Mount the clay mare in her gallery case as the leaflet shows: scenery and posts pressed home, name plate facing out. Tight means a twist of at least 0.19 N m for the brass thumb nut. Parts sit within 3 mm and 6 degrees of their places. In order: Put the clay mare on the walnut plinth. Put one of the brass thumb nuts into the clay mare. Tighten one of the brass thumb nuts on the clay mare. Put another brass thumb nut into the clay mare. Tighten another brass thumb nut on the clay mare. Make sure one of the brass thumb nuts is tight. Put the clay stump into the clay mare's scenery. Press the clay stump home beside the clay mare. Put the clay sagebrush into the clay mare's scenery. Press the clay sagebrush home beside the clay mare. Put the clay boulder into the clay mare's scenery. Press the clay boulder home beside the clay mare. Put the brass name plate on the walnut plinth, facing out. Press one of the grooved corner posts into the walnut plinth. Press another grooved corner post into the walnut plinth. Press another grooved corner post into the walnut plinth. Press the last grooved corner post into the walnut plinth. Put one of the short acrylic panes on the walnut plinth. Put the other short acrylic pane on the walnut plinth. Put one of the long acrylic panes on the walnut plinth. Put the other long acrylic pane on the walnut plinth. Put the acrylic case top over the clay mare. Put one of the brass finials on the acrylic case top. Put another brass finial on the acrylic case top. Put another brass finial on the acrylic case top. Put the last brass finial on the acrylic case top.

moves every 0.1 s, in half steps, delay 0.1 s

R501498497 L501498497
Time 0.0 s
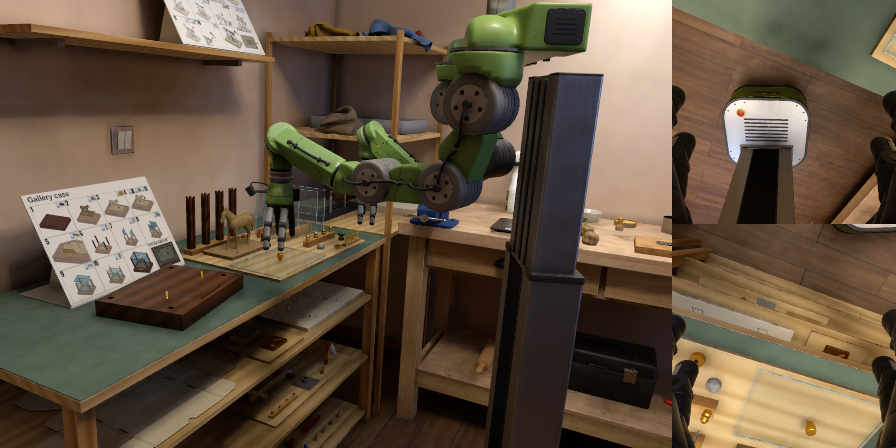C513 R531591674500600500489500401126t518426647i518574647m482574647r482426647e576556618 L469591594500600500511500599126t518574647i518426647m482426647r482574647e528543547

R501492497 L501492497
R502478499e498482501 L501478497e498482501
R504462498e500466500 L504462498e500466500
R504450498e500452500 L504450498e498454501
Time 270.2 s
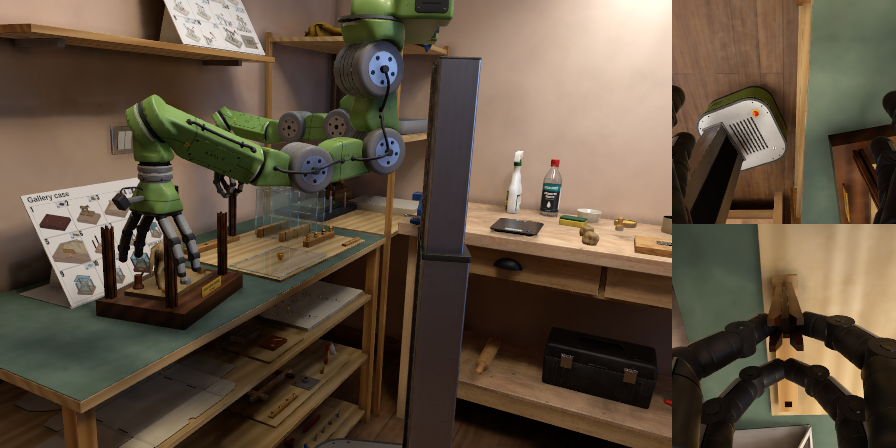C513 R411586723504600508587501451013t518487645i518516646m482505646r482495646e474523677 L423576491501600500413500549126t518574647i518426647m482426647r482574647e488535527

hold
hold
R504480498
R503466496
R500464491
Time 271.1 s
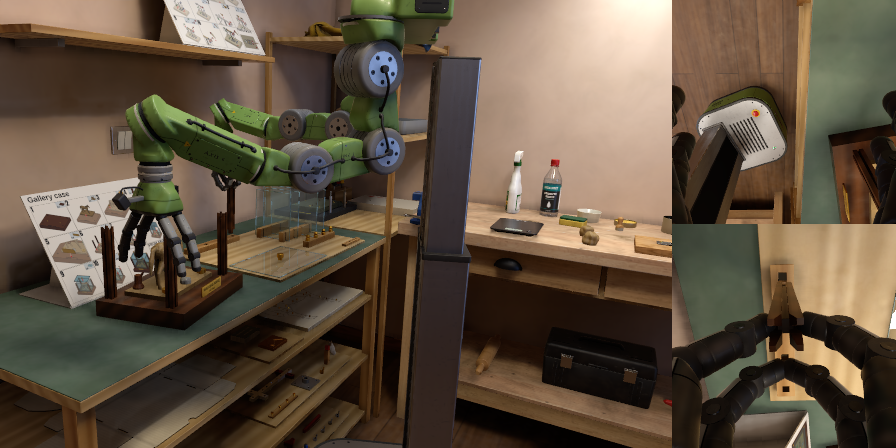C513 R410579717503600508588501452013t518487645i518516646m482505646r482495646e475522674 L423576491501600500413500549126t518574647i518426647m482426647r482574647e488535527

R482478397501494497500
R480480392501494497500
R480480392498492496500
R478482393498492496500
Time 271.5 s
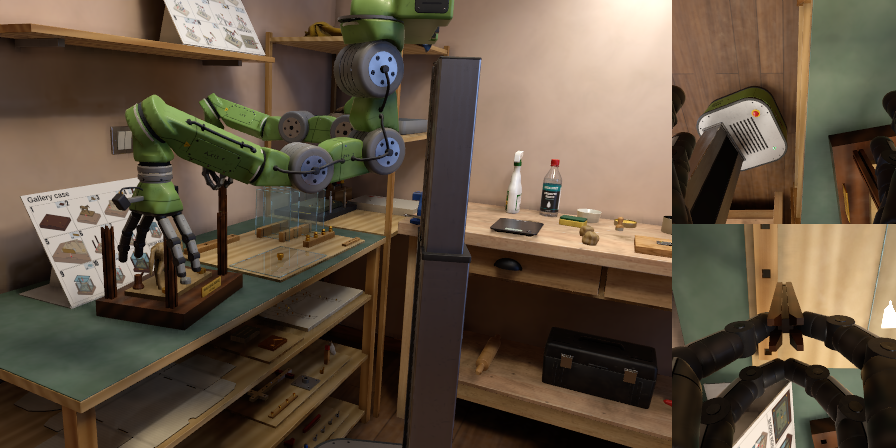C513 R406575697504600509590500455013t518487645i518516646m482505646r482495646e475523663 L423576491501600500413500549126t518574647i518426647m482426647r482574647e488535527

R476484394498492496500
R476486394499492498500
R476486394500492500500
R477490395498492501500
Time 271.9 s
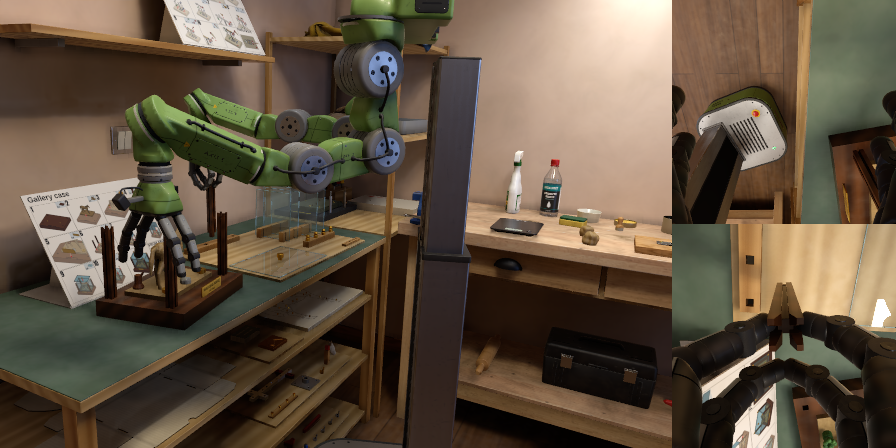C513 R401571674506599509592498461013t518487645i518516646m482505646r482495646e473521653 L423576491501600500413500549126t518574647i518426647m482426647r482574647e488535527

R476492394498492501500
R477498395498492501500
R476500394499492503500
R476506394497492504500e478494455
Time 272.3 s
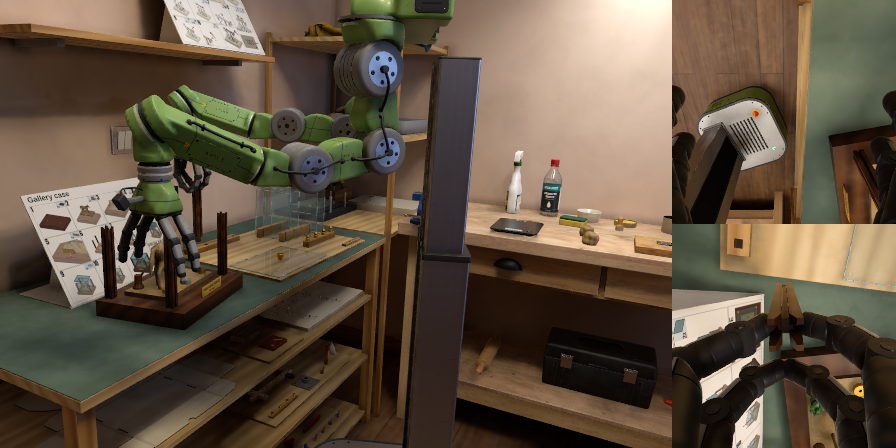C513 R396570652505599509594499466013t518487645i518516646m482505646r482495646e470520644 L423576491501600500413500549126t518574647i518426647m482426647r482574647e488535527

R475508396497492504500
R477510400499492503500
R478512406499494503500
R483512421
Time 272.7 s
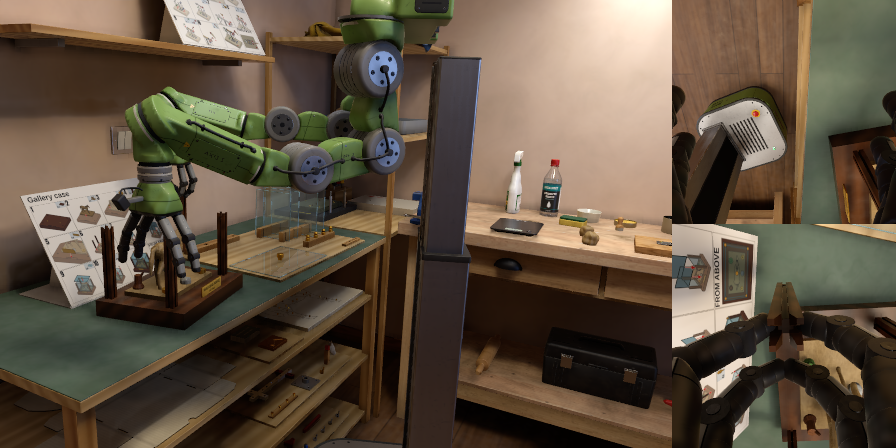C513 R391572629503600509596500472013t518487645i518516646m482505646r482495646e465519634 L423576491501600500413500549126t518574647i518426647m482426647r482574647e488535527

R487510442
R492508462
R496504478499498503500
R500502491
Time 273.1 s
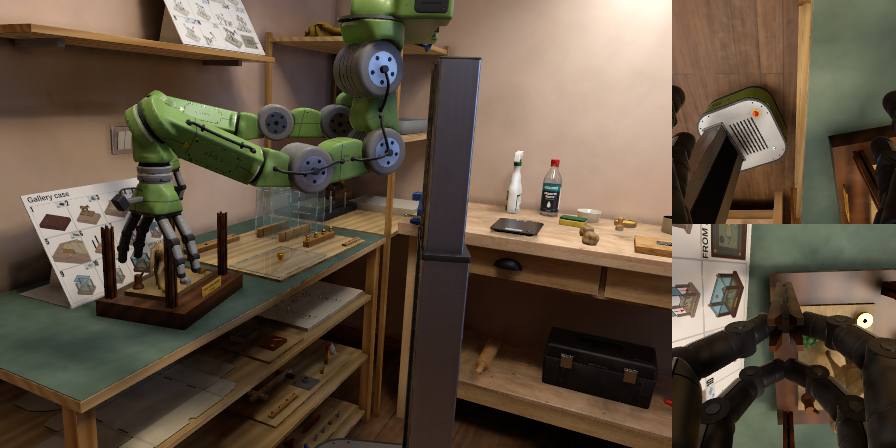C513 R388575615503600509596500473013t518487645i518516646m482505646r482495646e462518627 L423576491501600500413500549126t518574647i518426647m482426647r482574647e488535527

hold
R504498503498500501500
hold
hold
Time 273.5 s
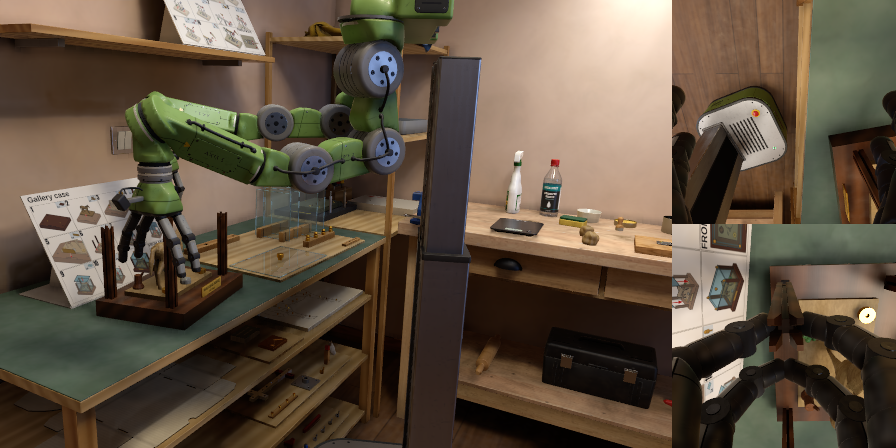C513 R387575614502600509596501474013t518487645i518516646m482505646r482495646e462518626 L423576491501600500413500549126t518574647i518426647m482426647r482574647e488535527

R504502503497502499500
R503506505
R502508508497502499500
R504510507497502499500
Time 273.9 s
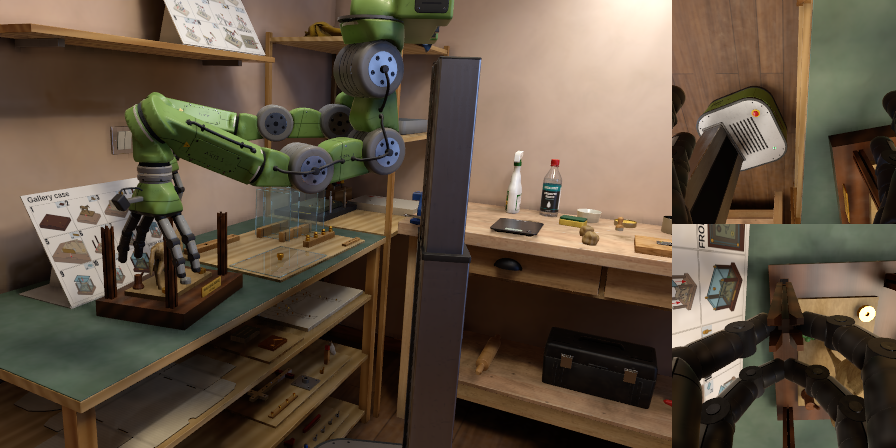C513 R387576614502600507596500473013t518487645i518516646m482505646r482495646e461519627 L423576491501600500413500549126t518574647i518426647m482426647r482574647e488535527

R503510505
R504510503
R504508503
R505510502
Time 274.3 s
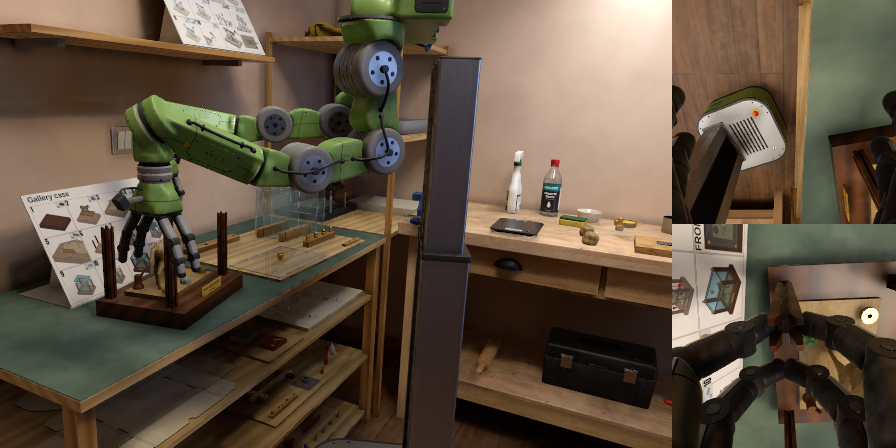C513 R387578615503600506596499472013t518487645i518516646m482505646r482495646e461519627 L423576491501600500413500549126t518574647i518426647m482426647r482574647e488535527

R505514502
R505518502
R504524503
R504528503
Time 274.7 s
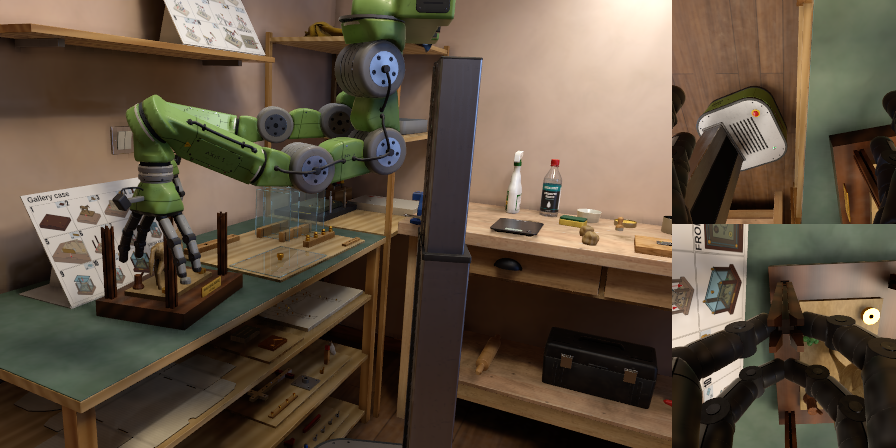C513 R387579615502600507596500472012t518488645i518516645m482505646r482495646e461519627 L424576491500600500413500549126t518574647i518426647m482426647r482574647e488535527

R506532504
R501500502500500500500
hold
hold
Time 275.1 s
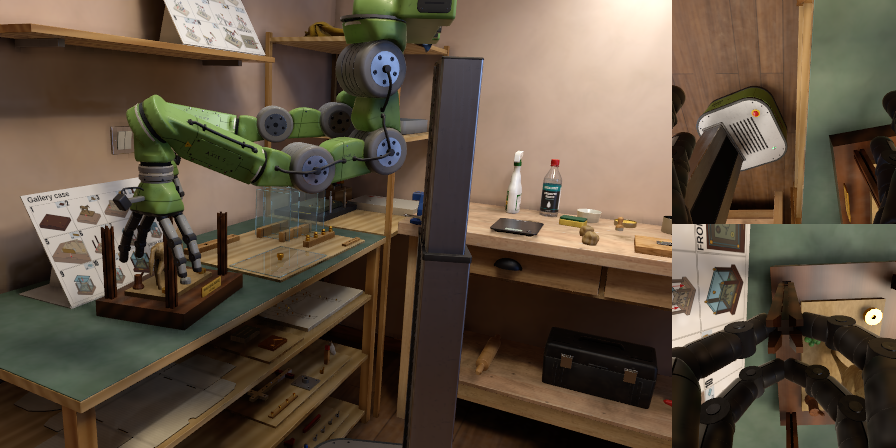C513 R387579615502600508596500472013t518487645i518516645m482505646r482495646e460519627 L424576491500600500413500549126t518574647i518426647m482426647r482574647e488535527

hold
hold
hold
R505494502
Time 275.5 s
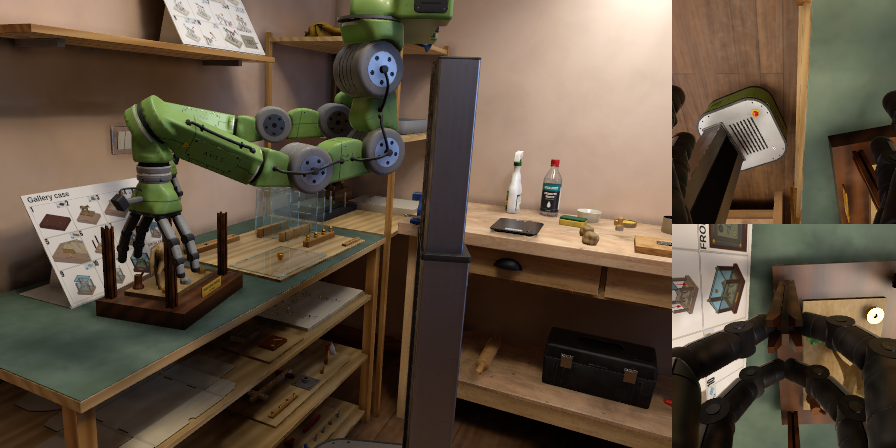C513 R386579615502600507596500472013t518487645i518516645m482505646r482495646e461519627 L423576491501600500413500549126t518574647i518426647m482426647r482574647e488535527

R504488503
R502488504
hold
hold
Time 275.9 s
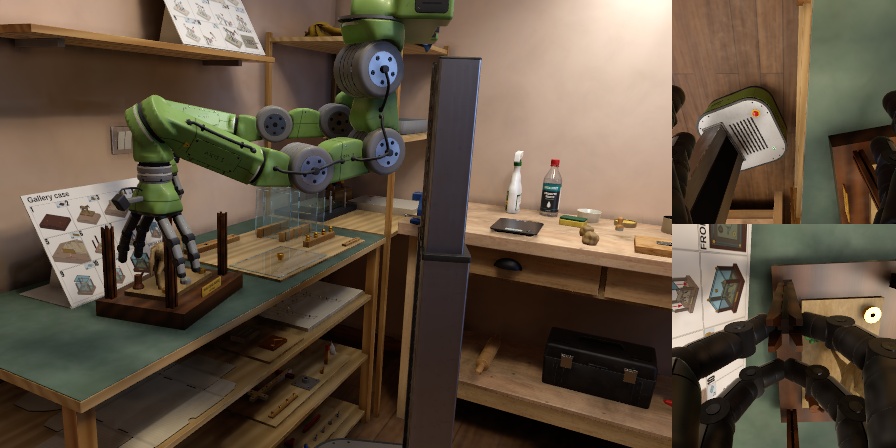C513 R386577615502600507596500472013t518487645i518516645m482505646r482495646e461519627 L423576491501600500413500549126t518574647i518426647m482426647r482574647e488535527

hold
hold
hold
R502498504
R503498505
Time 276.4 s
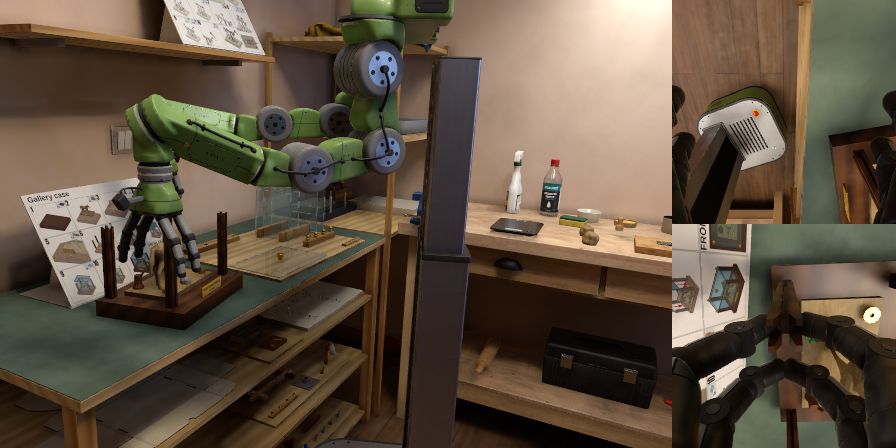C513 R386577615502600507596500472013t518487645i518516645m482505646r482495646e461519627 L423576491500600500413500549126t518574647i518426647m482426647r482574647e488535527

hold
hold
hold
R507500501
R509502500500498500500
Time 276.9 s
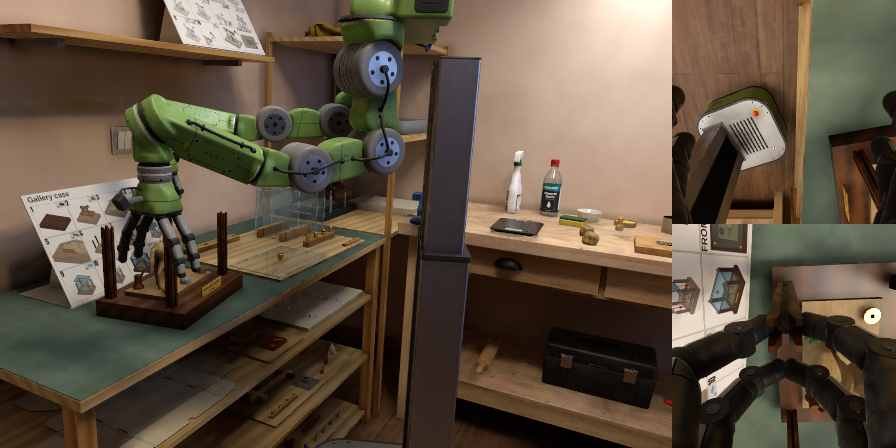C513 R386577615502600507596500472013t518487645i518516645m482505646r482495646e461519627 L423576491501600500413500549126t518574647i518426647m482426647r482574647e488535527

R511506499501496502500
R507506501
R505510502
R504508503
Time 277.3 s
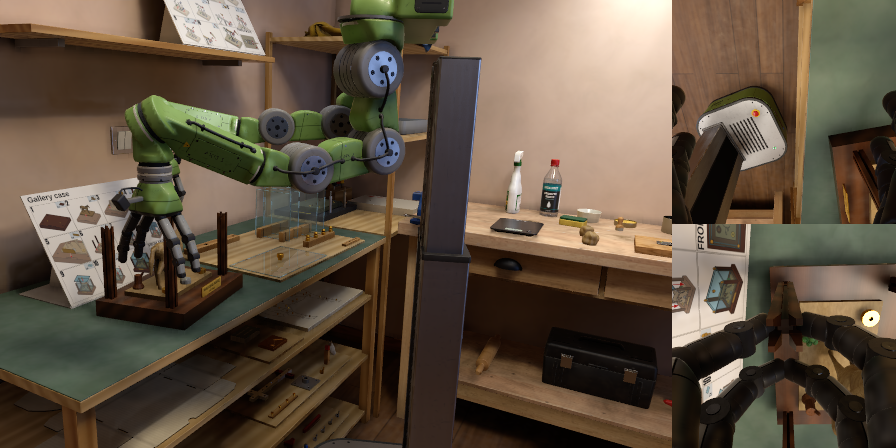C513 R387578615501600507596501474013t518487645i518516645m482505646r482495646e463521627 L423576491501600500413500549126t518574647i518426647m482426647r482574647e488535527

R504512503
R504516503
R505520502
R505524502
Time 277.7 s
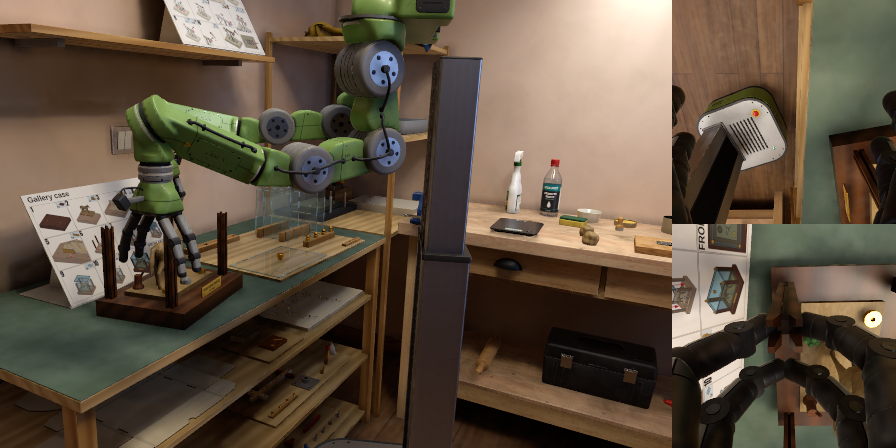C513 R387579615500600508596502474013t518487645i518516645m482505646r482495646e462521627 L423576491500600500413500549126t518574647i518426647m482426647r482574647e488535527

R505528502
R501500502500500500500
R504500503499500498500
R502502504497500499500
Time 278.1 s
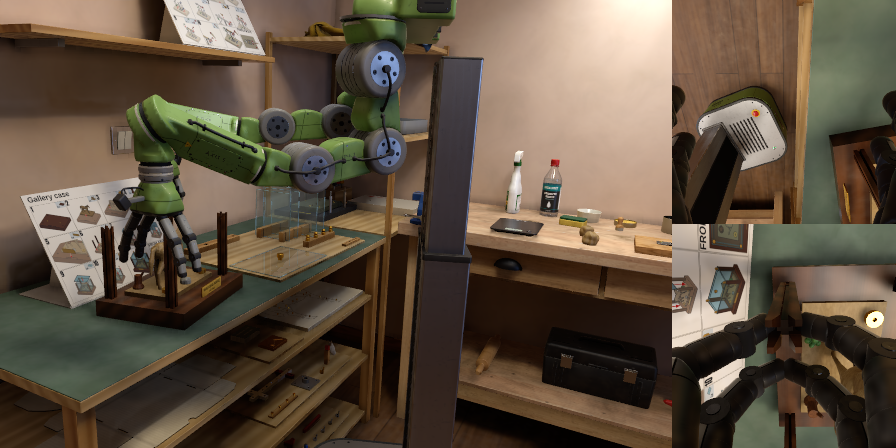C513 R387578615500600509596502474013t518487645i518515645m482505646r482495646e462521627 L423576491500600500413500549126t518574647i518426647m482426647r482574647e488535527

hold
hold
R508502503
R508502503
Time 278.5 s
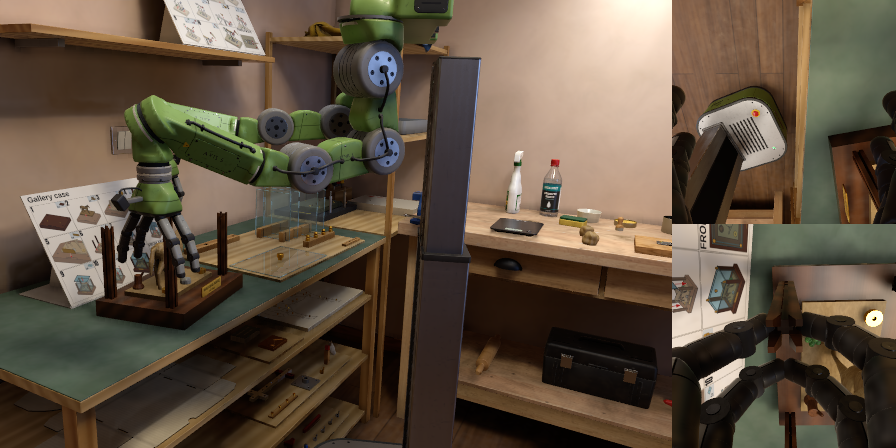C513 R387579615501600508596501474013t518487645i518515645m482505646r482495646e462521627 L423576491501600500413500549126t518574647i518426647m482426647r482574647e488535527

R506494504497500499500
R504488503
hold
hold
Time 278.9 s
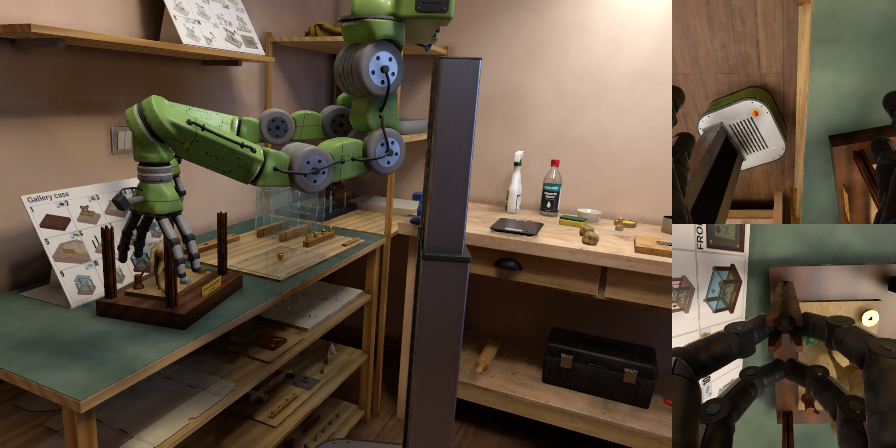C513 R387578615501600507596501474013t518487645i518516645m482505646r482495646e462521627 L423576491501600500413500549126t518574647i518426647m482426647r482574647e488535527

R504496503
hold
hold
hold
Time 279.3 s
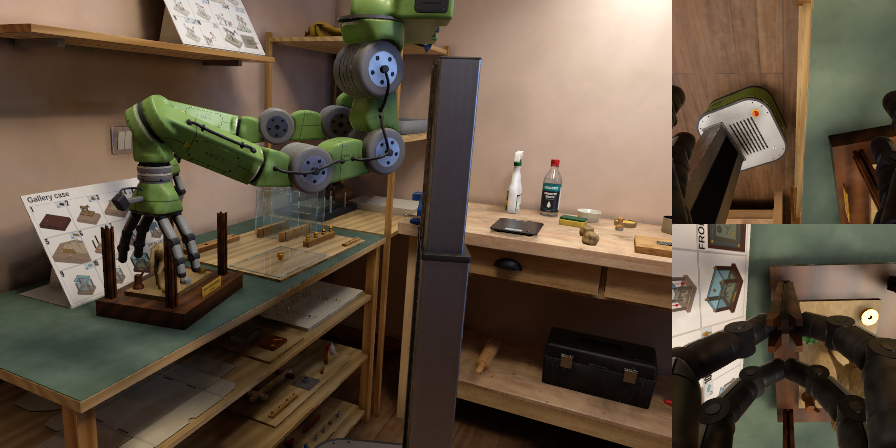C513 R387577615501600507596501474013t518487645i518516645m482505646r482495646e462520627 L423576491501600500413500549126t518574647i518426647m482426647r482574647e488535527

R504500503
R504504504502502499500
R503506505
R502508504501502502500
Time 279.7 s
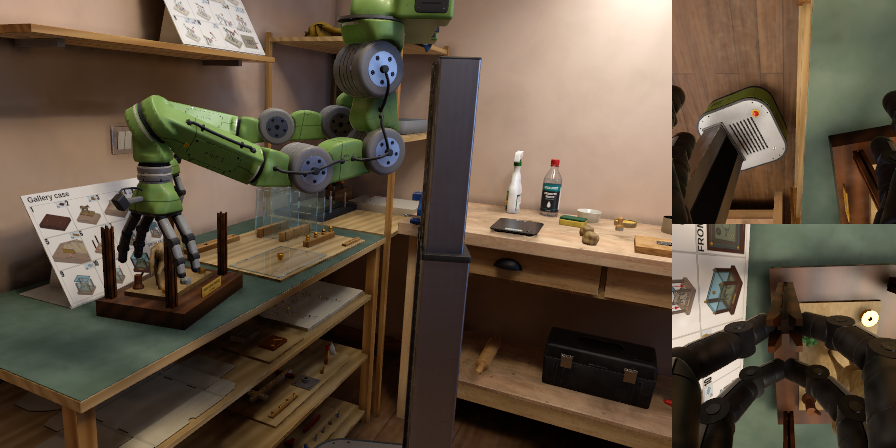C513 R387578615502600507596500473013t518487645i518516645m482505646r482495646e462520627 L423576491501600500413500549126t518574647i518426647m482426647r482574647e488535527

R504508503
R505510502
R504508503
R504510503
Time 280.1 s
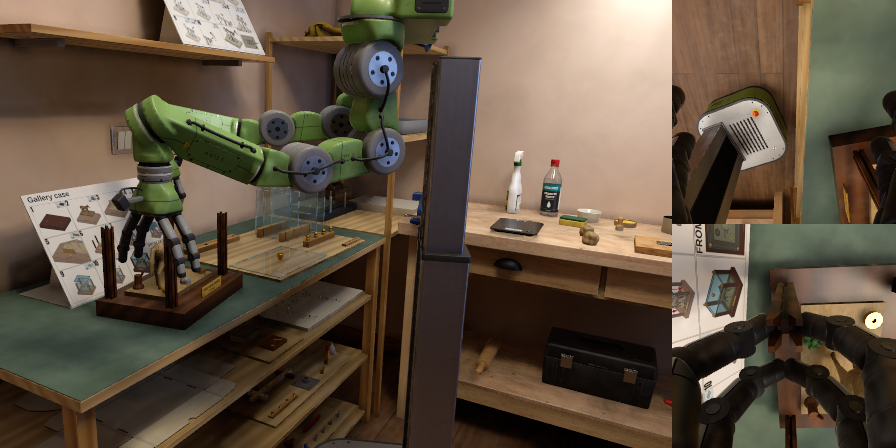C513 R387580616501600508596501472013t518487645i518516645m482505646r482495646e463522627 L423576491501600500413500549126t518574647i518426647m482426647r482574647e488535527

R503510501
R503510501
R503508501
R504508503
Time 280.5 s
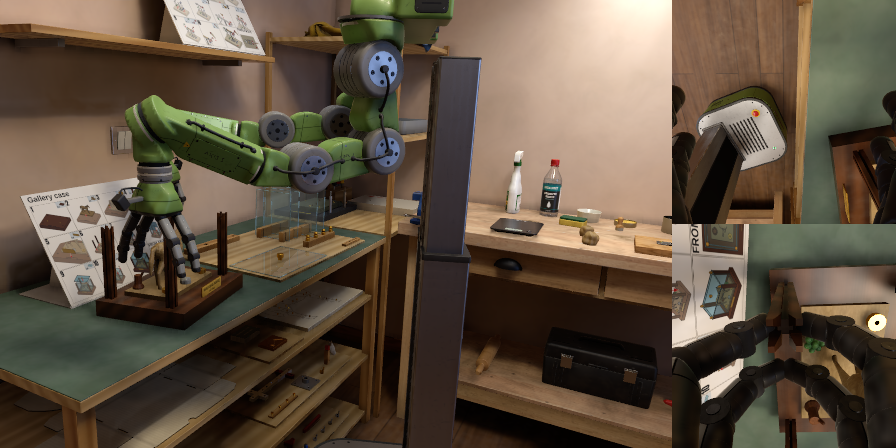C513 R387582615501600508596501472013t518487645i518516645m482505646r482495646e462523627 L423576491501600500413500549126t518574647i518426647m482426647r482574647e488535527

R504512503
R504516504
R504520504
R506524504
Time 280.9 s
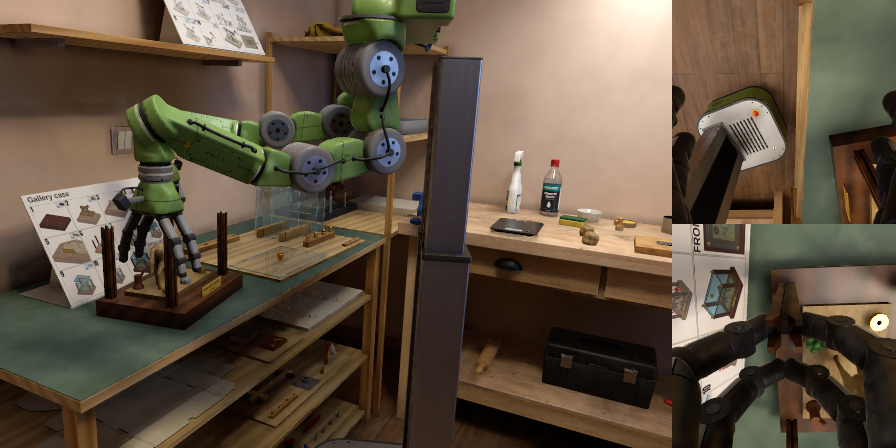C513 R387583615500600508596502472012t518487645i518515645m482505646r482495646e462523627 L423576491500600500413500549126t518574647i518426647m482426647r482574647e488535527

R506526504
R499500503500500500500
hold
hold
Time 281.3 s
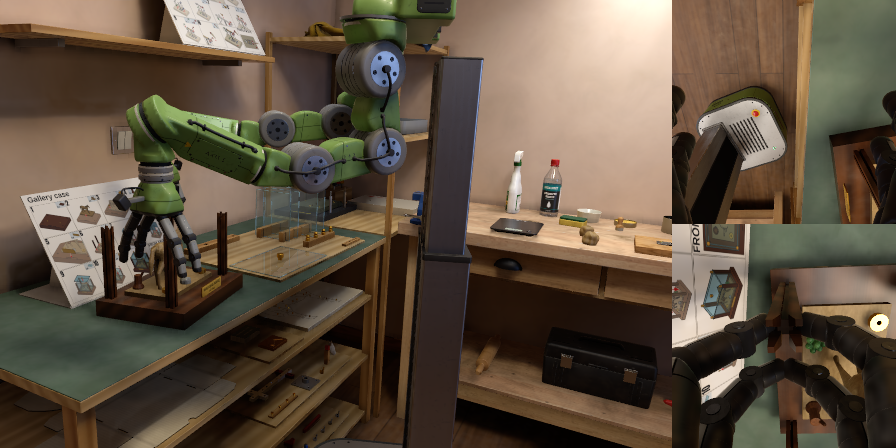C513 R387583615501600508596502472013t518488645i518516645m482505646r482495646e462522627 L423576491501600500413500549126t518574647i518426647m482426647r482574647e488535527

hold
R502502504
hold
R501500502500500500500
hold
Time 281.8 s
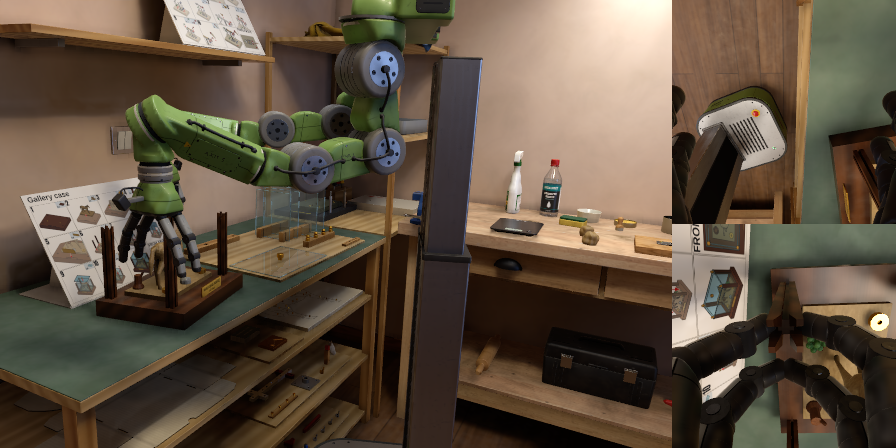C513 R387583615500600508596502472013t518488645i518516645m482505646r482495646e462523627 L423576491500600500413500549126t518574647i518426647m482426647r482574647e488535527

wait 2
Rt500522489i500466482m500467478r500533478
Rt500510496i500483494m500484492r500516492
Rt500499500i500500501m500501500r500499500
Ri500501500m500502500r500498500
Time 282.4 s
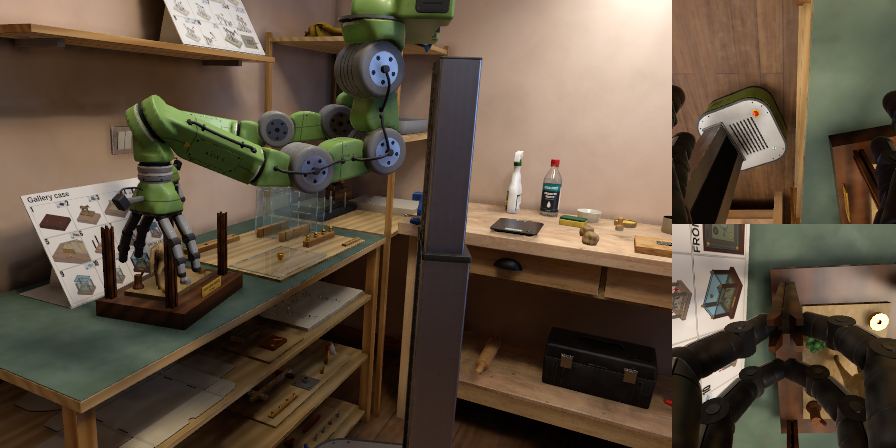C513 R387582615501600508596502472015t518487645i518517646m482506646r482494646e462522627 L423576491500600500413500549126t518574647i518426647m482426647r482574647e488535527

Rt500499500i500501500m500503500r500497500
Rt500498499i500501499m500503499r500497499
Rt500496500i500502500m500504500r500496500
R504498503t500493501i500506500m500512500r500488500
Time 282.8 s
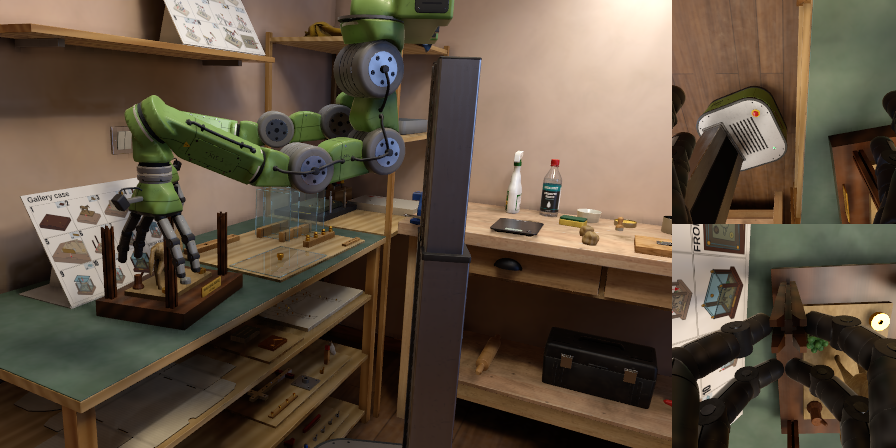C513 R387583615501600508596502472019t518485645i518520646m482508646r482491646e462522627 L423576491501600500413500549126t518574647i518426647m482426647r482574647e488535527

Ri500507501m500513501r500487501
Rt500497501
Ri500501501
R504486503i500497500m500501500r500499500
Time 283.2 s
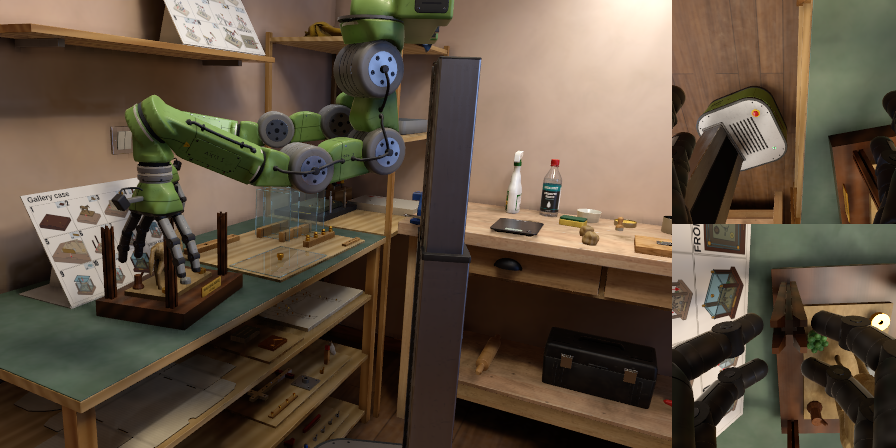C513 R387583615500600508596502472032t518479646i518527647m482521647r482479646e462523627 L423576491501600500413500549126t518574647i518426647m482426647r482574647e488535527

R504470503i500499500m500499500r500501500
R504464509t500504500i500494500m500495500r500505500
R509466513i500489500
R521472534t500504500i500489500m500495500r500505500
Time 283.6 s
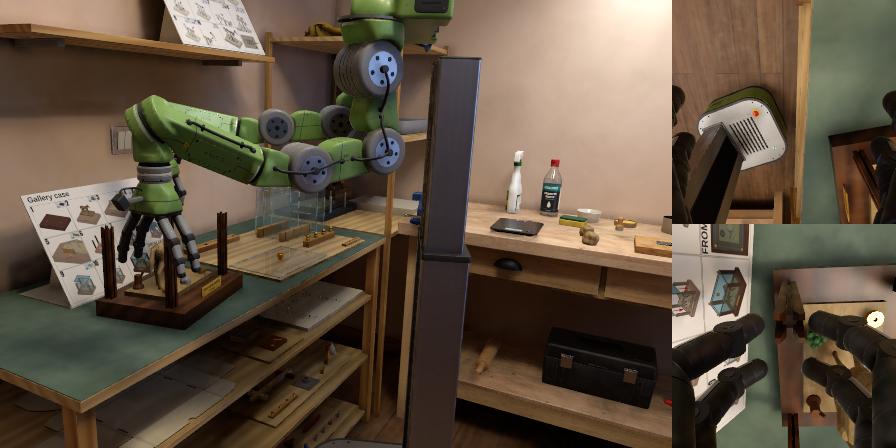C513 R387577616500600508596502472023t518482646i518521647m482518647r482482647e463521628 L423576491501600500413500549126t518574647i518426647m482426647r482574647e488535527

R536476558500498500500t500504501i500494500m500495500r500505500
R549480581499492498500t500501500i500497499m500497499r500502499
R554478594499482498500t500509497i500487495m500486495r500513495
R556478599501474497500t500501500i500498500m500499500r500501500
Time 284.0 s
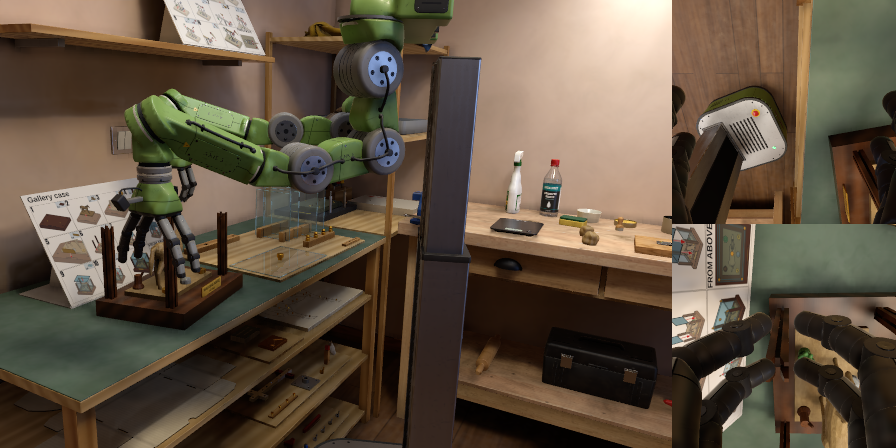C513 R395572631499600507598502478011t518486646i518512646m482512645r482487645e471524635 L423576491501600500413500549126t518574647i518426647m482426647r482574647e488535527

R558478603503468496500t500507498i500490497m500491497r500509497
R557482601502466495500t500497501i500505502m500506502r500495502
R555484602502464495500t500498501m500504502r500496502
R554488603502460495500
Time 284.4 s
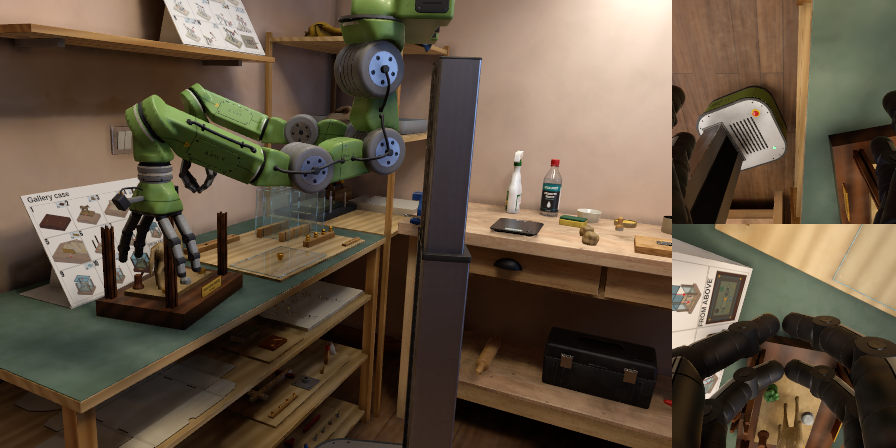C513 R406568652499600508600501502006t518488646i518510646m482511645r482489645e482524644 L423576491501600500413500549126t518574647i518426647m482426647r482574647e488535526

R554492605500458496500
R554496605501458497500
R553498606501458497500
R553502606502456499500
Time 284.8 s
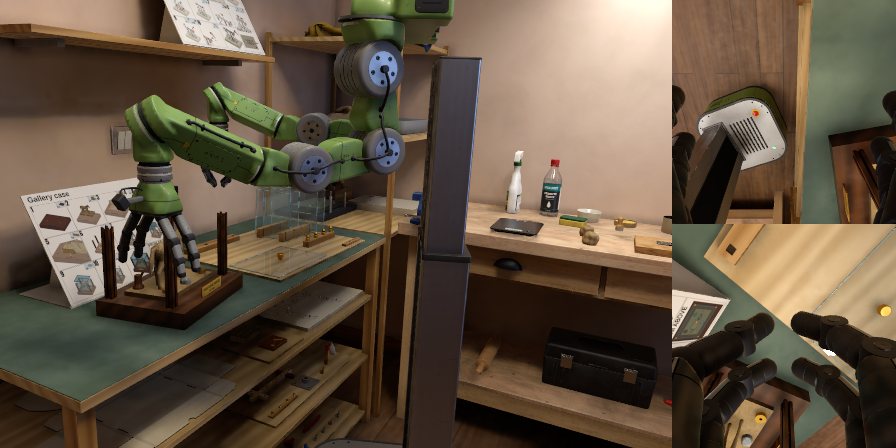C513 R415567671498600508596500528010t518486647i518513646m482513647r482487647e489523650 L423576491501600500413500549126t518574647i518426647m482426647r482574647e488535526

R552506604502456499500e528516533 Le497498499
R554512603502458499500e525522532 Le498496501
R554514603501458502500e525514532
R554514603501460502500
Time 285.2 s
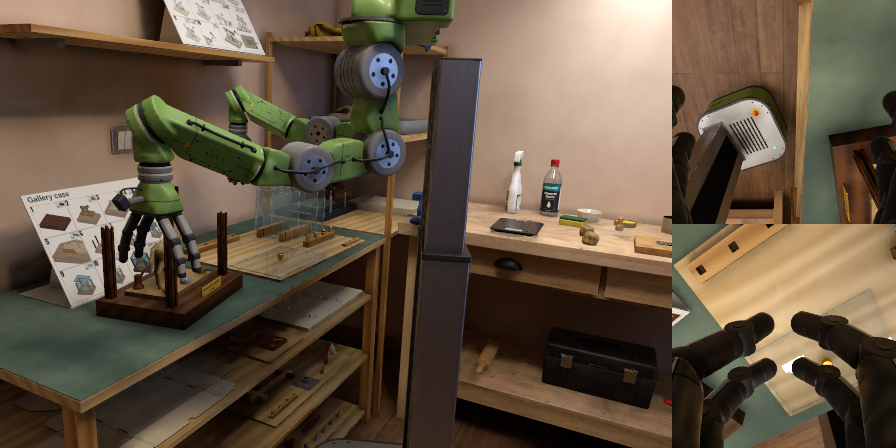C513 R425569693496600507583500556010t518486647i518513646m482513647r482487647e495526657 L423576491501600500413500549126t518574647i518426647m482426647r482574647e488534527

R554516603504462503500
R554520598504464503500
R555522598504464503500
R555520598504468503500
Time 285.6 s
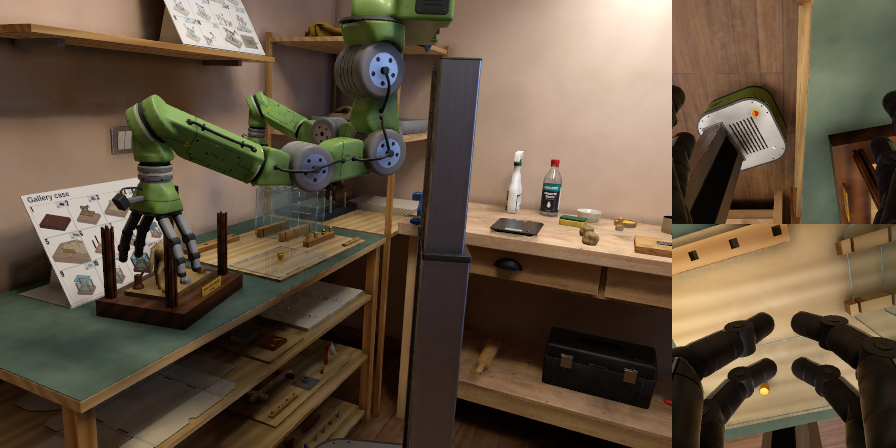C513 R435573714492599506565501576010t518486647i518513646m482513647r482487647e500526664 L423576491500600500413500549126t518574647i518426647m482426647r482574647e488534527

R554520594503472501500
R546520580503480501500
R538518564503488501500
R529514544501494502500
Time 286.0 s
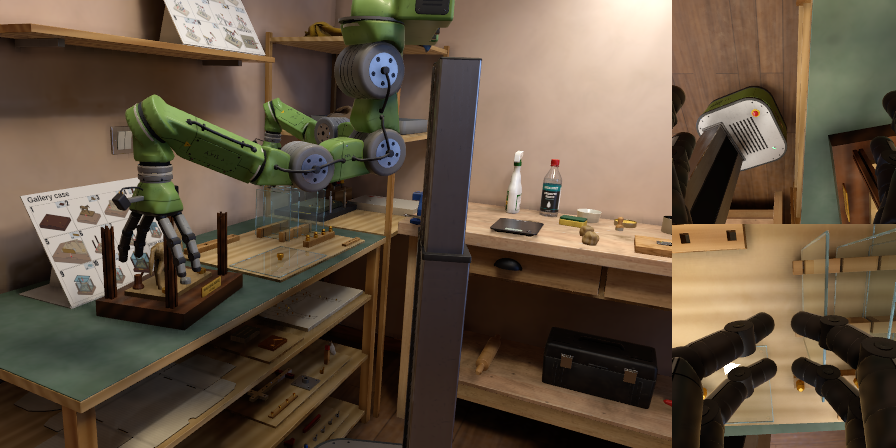C513 R445577733490599506550500587010t518486647i518513646m482513647r482487647e502527672 L423576491500600500413500549126t518574647i518426647m482426647r482574647e488534527

R519508529
R511504513
hold
R502500499502500499500
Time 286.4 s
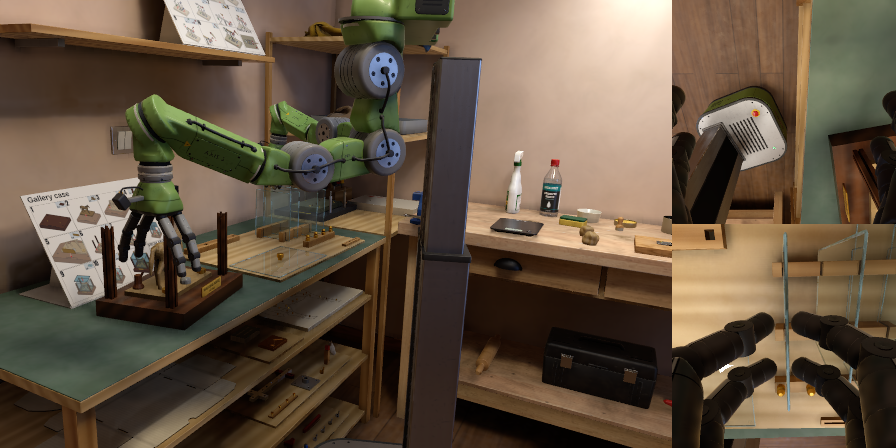C513 R448579738489599505548501588010t518486647i518513646m482513647r482487647e503527675 L423576491500600500413500549126t518574647i518426647m482426647r482574647e488534527

hold
hold
R502508499498500501500
R505520502
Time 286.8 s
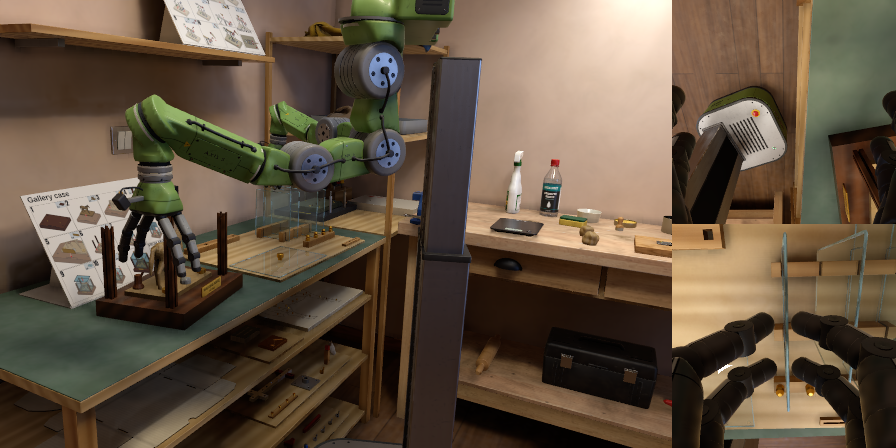C513 R448580738489599505548500588010t518486647i518513646m482513647r482487647e503527675 L423576491501600500413500549126t518574647i518426647m482426647r482574647e488534527

R505532502498500501500
R503540501499500503500
R502540499
R502530499
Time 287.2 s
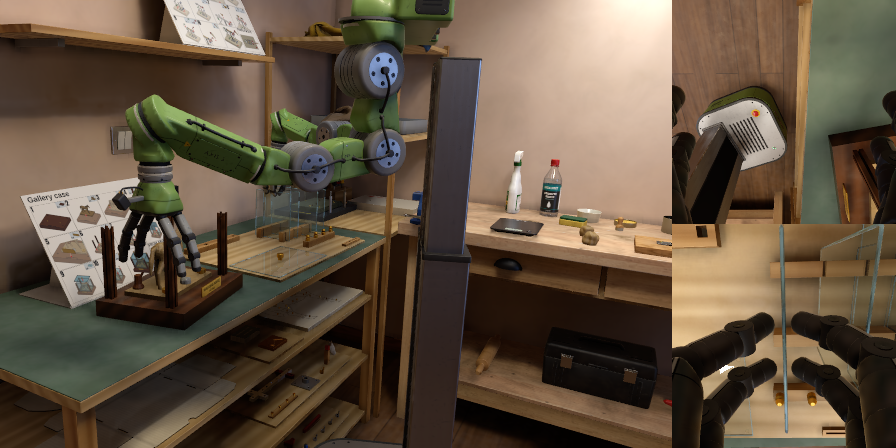C513 R448588739489599504548502588010t518486647i518513646m482513647r482487647e503531676 L423576491501600500413500549126t518574647i518426647m482426647r482574647e488534527

R502516499
hold
hold
Rt500501500m500498500r500501500
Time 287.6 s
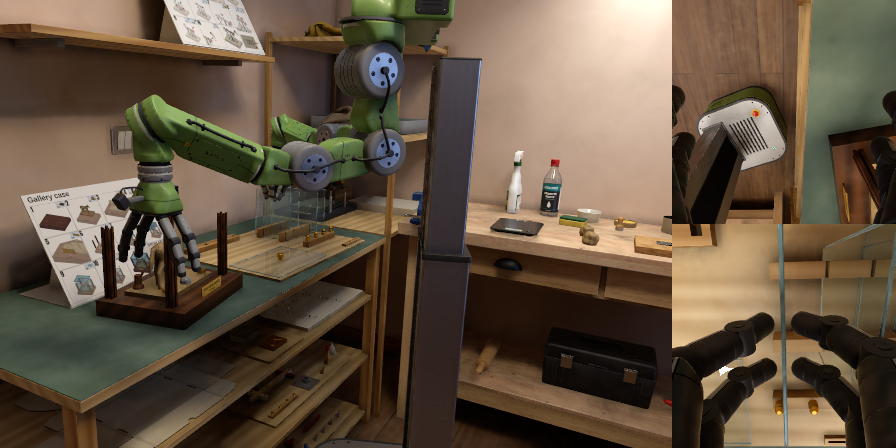C513 R448590739488599504548502588010t518486647i518513646m482513647r482487647e503532675 L423576491501600500413500549126t518574647i518426647m482426647r482574647e488534527

Rt500505500i500496500m500495500r500505500
hold
Rt500505500i500496500m500494500r500505500
Rt500505500i500495500m500494500r500505500
Rt500505500m500499500r500505500
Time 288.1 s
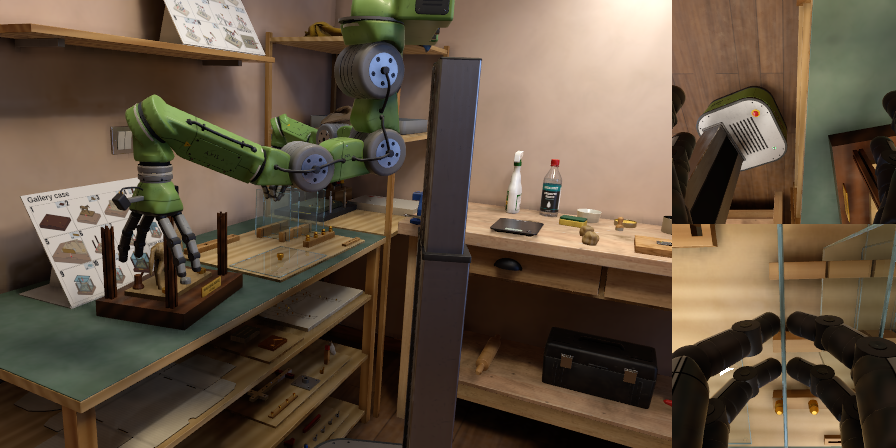C513 R448590739488599505548502588002t518491647i518509646m482508647r482491647e504532675 L423576491501600500413500549126t518574647i518426647m482426647r482574647e488534527

Rt500500499i500498500r500501500
Rt500507496i500491495m500487494r500510495
Rt500515492i500478488m500475486r500521488
Rt500523487i500470480m500466478r500531479
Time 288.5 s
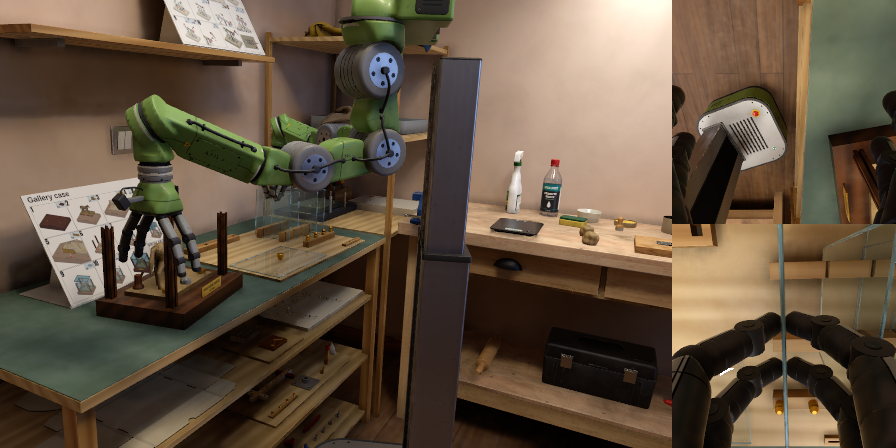C513 R448590739488599505548502588000t518493646i518507646m482507647r482493647e504532675 L423576491501600500413500549126t518574647i518426647m482426647r482574647e488534527

Ri500471481r500531480
Ri500471482m500468480
Rt500521488r500530481
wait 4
R501498497
hold
hold
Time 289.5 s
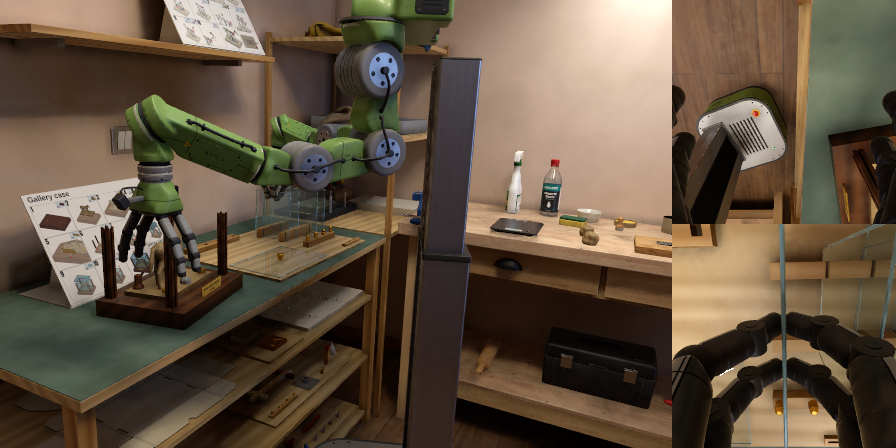C513 R448590739488599505548502588000t518494646i518507646m482506646r482494646e504532675 L423576491501600500413500549126t518574647i518426647m482426647r482574647e488534527

R503478496
R503460496
R502450499
R500450496
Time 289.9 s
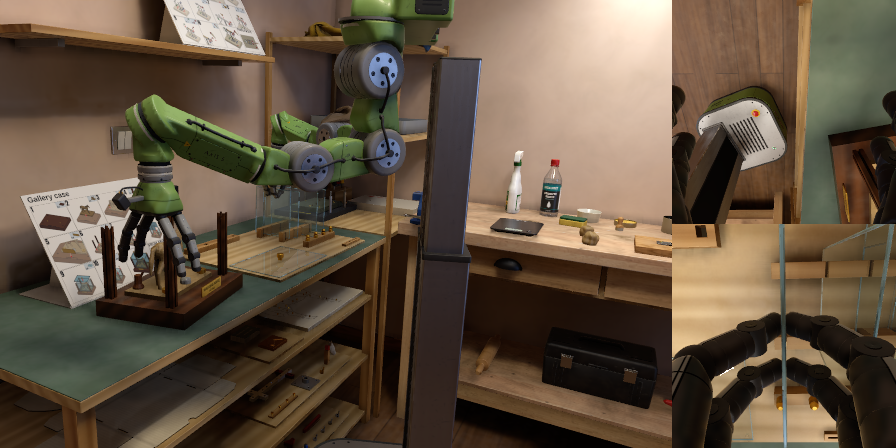C513 R448585738488599505548502588000t518494646i518507646m482506646r482494646e504529675 L423576491501600500413500549126t518574647i518426647m482426647r482574647e488534527

R496458479
R492468457
R483468430500498500500
R476460411502496499500
